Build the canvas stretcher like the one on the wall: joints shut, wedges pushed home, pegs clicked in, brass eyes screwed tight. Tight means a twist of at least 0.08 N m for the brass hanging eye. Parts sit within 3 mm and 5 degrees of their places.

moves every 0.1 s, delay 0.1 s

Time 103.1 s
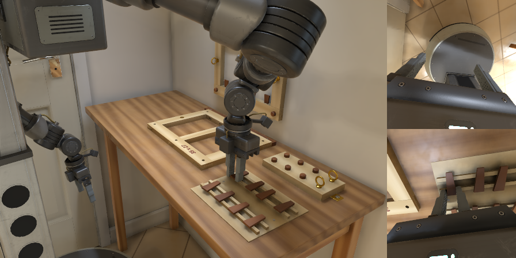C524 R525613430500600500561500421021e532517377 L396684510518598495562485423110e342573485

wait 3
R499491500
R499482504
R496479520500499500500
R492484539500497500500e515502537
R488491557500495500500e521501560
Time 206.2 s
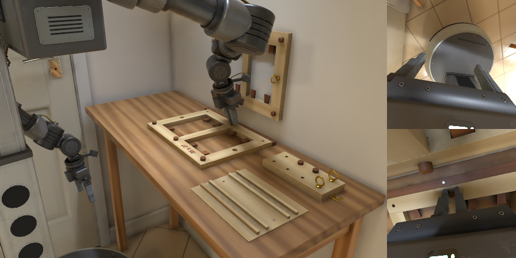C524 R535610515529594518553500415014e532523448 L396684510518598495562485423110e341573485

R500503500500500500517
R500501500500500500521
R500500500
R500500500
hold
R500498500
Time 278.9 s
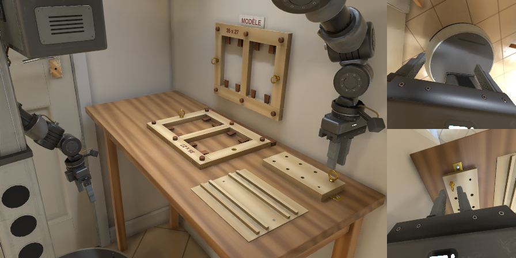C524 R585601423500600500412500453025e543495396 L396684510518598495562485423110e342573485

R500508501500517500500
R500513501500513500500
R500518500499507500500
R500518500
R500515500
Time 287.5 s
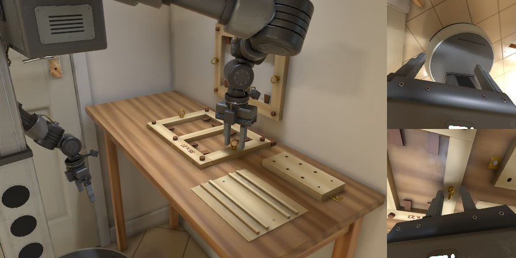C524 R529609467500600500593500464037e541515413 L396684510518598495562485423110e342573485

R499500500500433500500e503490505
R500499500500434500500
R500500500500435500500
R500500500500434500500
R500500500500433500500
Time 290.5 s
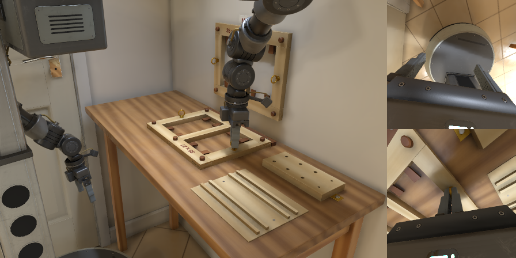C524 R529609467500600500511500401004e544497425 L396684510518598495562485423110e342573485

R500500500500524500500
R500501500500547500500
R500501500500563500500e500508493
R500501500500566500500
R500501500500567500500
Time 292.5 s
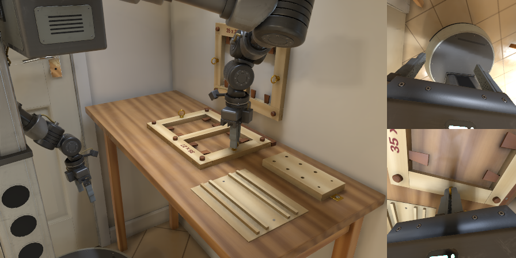C524 R529609467500600500569500572004e541513414 L396684510518598495562485423110e342573485

R500502501501566500500e498507496
R500502500500566500500
R500502500500566500500
R500502500500566500500
R500502500500567500500e500501499
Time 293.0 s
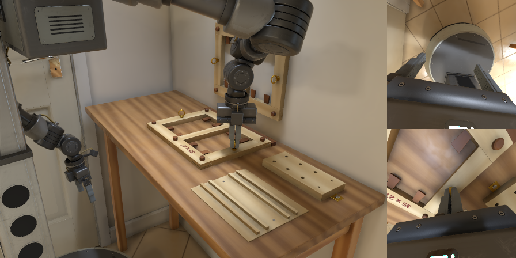C524 R529609467500600500596500472004e540517412 L396684510518598495562485423110e342573485

R500502500500566500500
R500502500500566500500e500500500
R500502500500562500500
R500502500500542500500
hold
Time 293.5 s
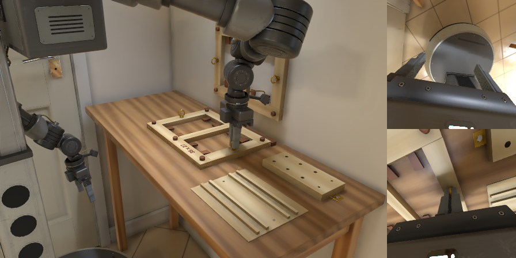C524 R529609467500600500529500404004e540518412 L396684510518598495562485423110e342573485

hold
hold
R500501500500500500533
R500500500500496500500
R500500500500476500500
R500500500500452500500
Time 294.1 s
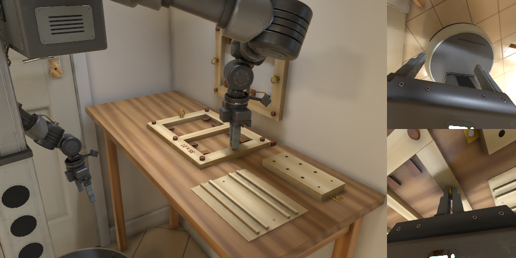C524 R529610467500600500535500406021e540518412 L396684510518598495562485423110e342573485

R500500501500437500500
R500500500500434500500e503490504
R500500500500434500500
R500499500500433500500
R500500500500434500500
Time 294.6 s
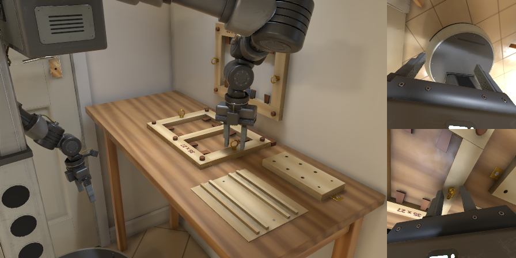C524 R529610467500600500599500485037e541514413 L396684510518598495562485423110e342573485

R500499500500434500500e503491504
R500500500500433500500
R500500501500433500500
R500500500500434500500e502491505
R500500500500434500500
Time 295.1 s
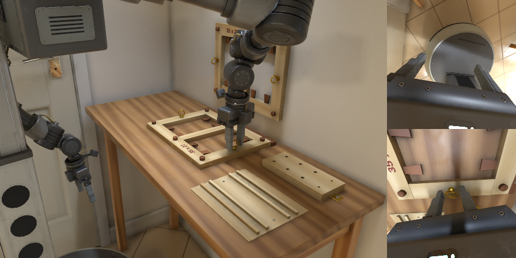C524 R529610467500600500558500581037e542511415 L396684510518598495562485423110e342573485

R500499500500434500500
R499500500500434500500e502490506
R500499500500433500500
R500500500500433500500
R500500500500433500500
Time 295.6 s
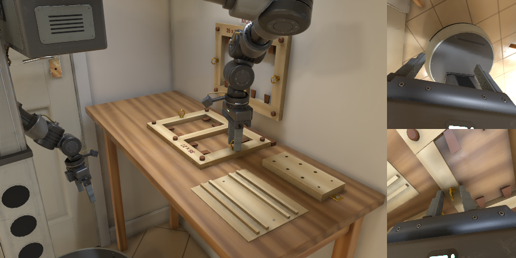C524 R529609467500600500454500589037e543506418 L396684510518598495562485423110e342573485

R500500500500434500500e502490506
R500500500500434500500
R500500500500435500500
R500500500500434500500e501490507
R500500500500434500500
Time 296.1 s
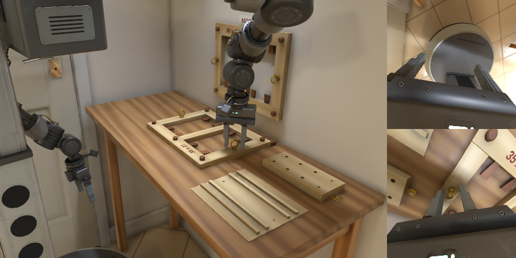C524 R529610467500600500400500501037e544502421 L396684510518598495562485423110e342573485

R500499500500433500500e500497503
R499500500500434500500
R500500500500434500500
R500500500500434500500e500499501
R500499500500433500500
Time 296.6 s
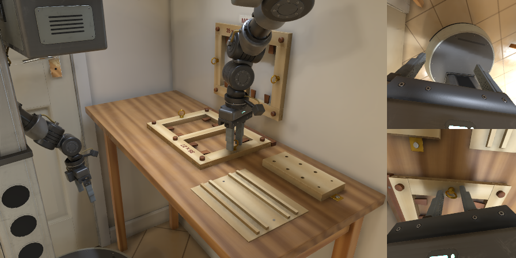C524 R529609467501600500453500411037e544500423 L396684510518598495562485423110e342573485

R500500500500438500500e500492508
R500500500500459500500
R500500500500481500463
hold
hold
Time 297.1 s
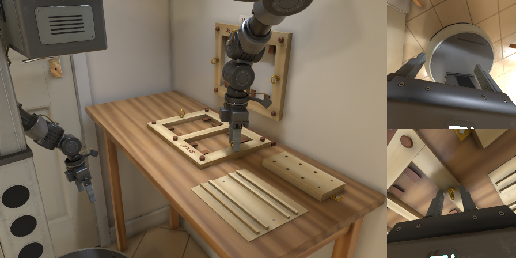C524 R529609467500600500511500401027e544497425 L396684510518598495562485423110e342573485

hold
hold
hold
R500500500500504500500
R500500500500524500500
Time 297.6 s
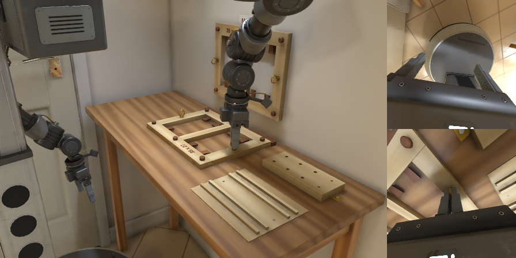C524 R529609467500600500509500400004e544497425 L396684510518598495562485423110e342573485

R500501500500547500500
R500501500500562500500e500507493
R500501500500565500500
R500501501500567500500
R500501501501566500500
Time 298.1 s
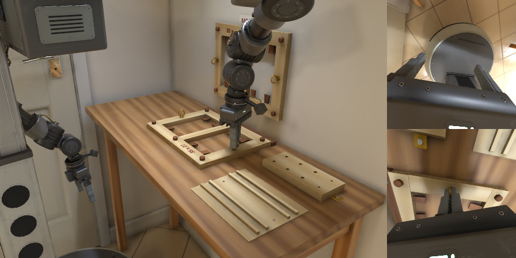C524 R529609467500600499426500433004e544501422 L396684510518598495562485423110e342573485

R500501501501566500500
R500501500501566500500e499509493
R500501500500566500500
R500501500500566500500
R500501500500567500500
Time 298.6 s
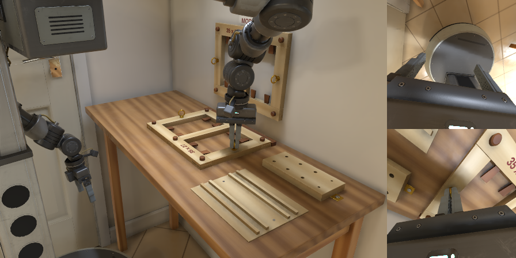C524 R529610467500600500406500534004e543506419 L396684510518598495562485423110e342573485

R500501500501567500500
R500501500501566500500e498509494
R500501500500566500500
R500501500500566499500
R500501500500566499500
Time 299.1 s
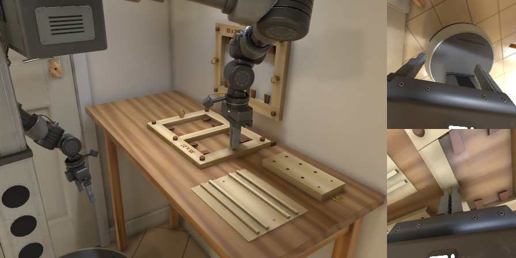C524 R529610467500600500488500599004e542510416 L396684510518598495562485423110e342573485

R500502500500567500500
R500502500500567500500e498507496
R500502500500567500500
R500502500500566500500
R500502500500566500500
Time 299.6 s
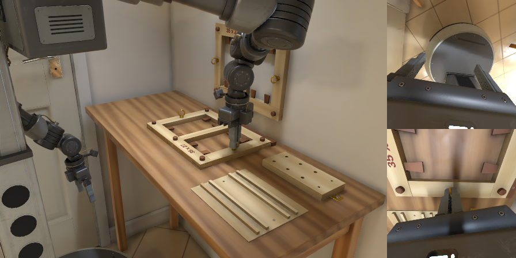C524 R529610467500600500583500556004e541514413 L396684510518598495562485423110e342573485

R500502500500567500500
R500502500500566500500e497509498
R500502500500566500500e499504499
R500502500500566500500e501498501
R500502500500567500500
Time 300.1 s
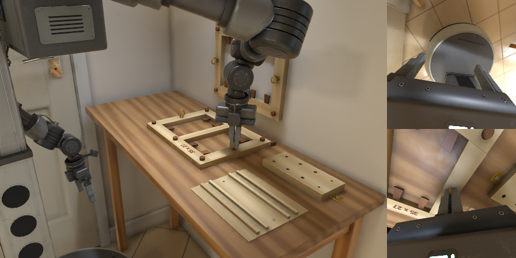C524 R529610467500600500588500452004e540517412 L396684510518598495562485423110e342573485

R500502500500567500500
R500502500500562500500e497508498
R500502500500542500500
R500502500500519500500
hold
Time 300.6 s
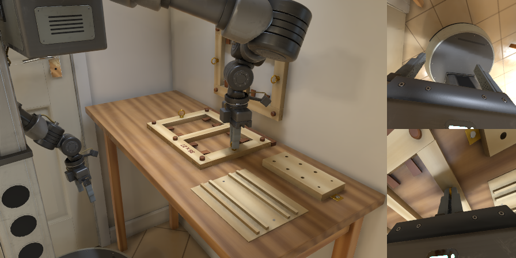C524 R529610467501600500526500403004e539519412 L396684510518598495562485423110e342573485

hold
R500501500500500500533
R500500500500496500500
R499500500500475500500
R499499500500452500500
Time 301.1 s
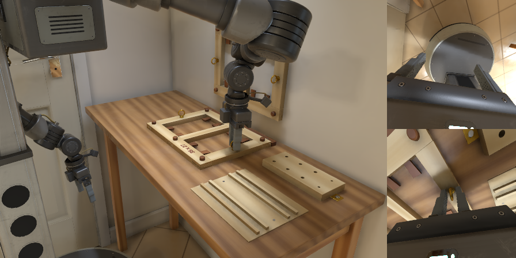C524 R529610467500600500534500406035e539519412 L396684510518598495562485423110e342573485

R499499500500437500500e503491504
R500499501500435500500
R500500501500433500500
R500500500500433500500e503491504
R500500500500433500500
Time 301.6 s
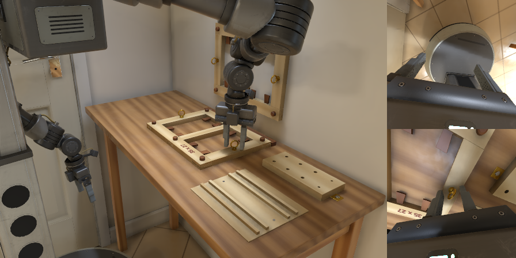C524 R529610467500600500599500484037e541515413 L396684510518598495562485423110e342573485

R500500500500433500500
R500500500500434500500
R500500500500434500500e503489504
R500500500500435500500
R500500500500435499500
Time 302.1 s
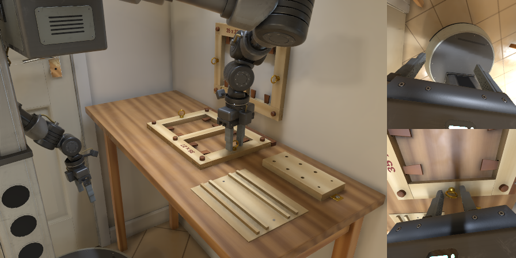C524 R529610467500600500559500581037e542511415 L396684510518598495562485423110e342573485

R500500500500434499500
R500499500500434500500e502490506
R500499500500433500500
R500500500500433500500
R499500500500434500500
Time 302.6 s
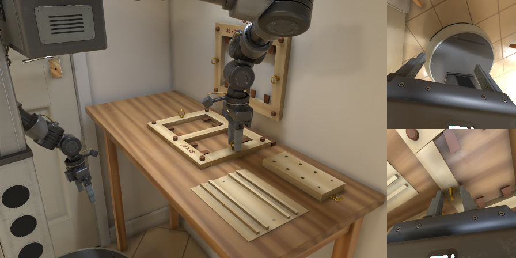C524 R529610467500600500455500589037e543507418 L396684510518598495562485423110e342573485

R500500500500433500500e502489508
R500500500500433500500
R501500500500434499500
R500499500500434500500
R500500500500433500500
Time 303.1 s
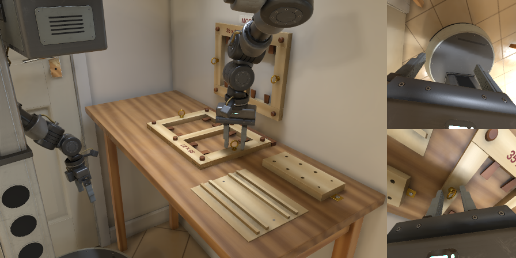C524 R529610467500600500400500501037e544502421 L396684510518598495562485423110e342573485

R500500500500433500500e500496504
R500500500500434500500
R500500500500434500500
R500500500500434500500
R500499500500433500500
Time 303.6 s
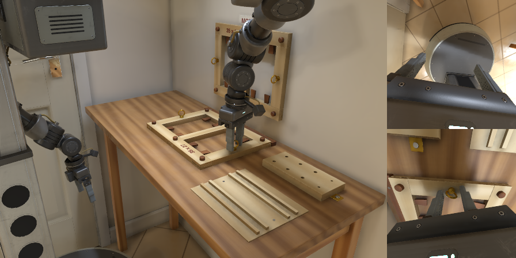C524 R529610467500600500453500412037e544499423 L396684510518598495562485423110e342573485

R500499500500438500500
R500500500500458500500
R500500500500481500463
hold
hold
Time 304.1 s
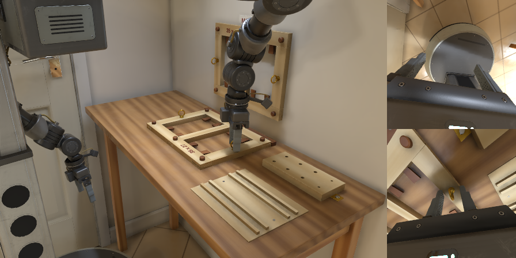C524 R529610467500600500511500401033e544497425 L396684510518598495562485423110e342573485

hold
hold
hold
R499500500500504500500
R499500500500523500500
